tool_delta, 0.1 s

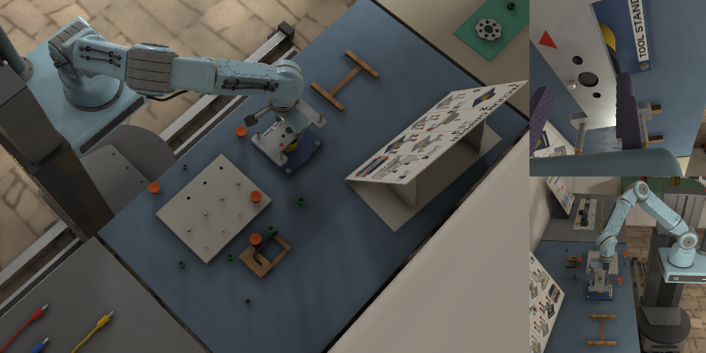R 67 1472 754, 0 100 1, -69 -1 72, 62. Base. Camera 2387, 2 93 37, 100 -2 0

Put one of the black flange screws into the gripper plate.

R517507480498504527500 B500500500
